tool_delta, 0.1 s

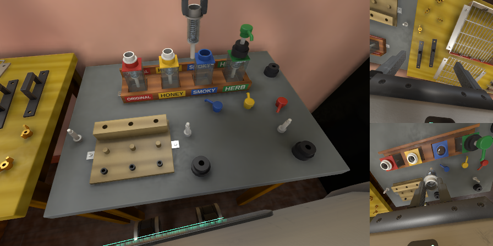R 19 148 377, 0 100 -1, 99 0 14, 26. L -439 104 220, 0 100 0, -98 0 -20, 110. Base. Head -11 56. Camera 1210, 0 83 56, 100 0 0

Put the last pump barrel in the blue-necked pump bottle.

R533534503500500500494 L500500500 B500500500
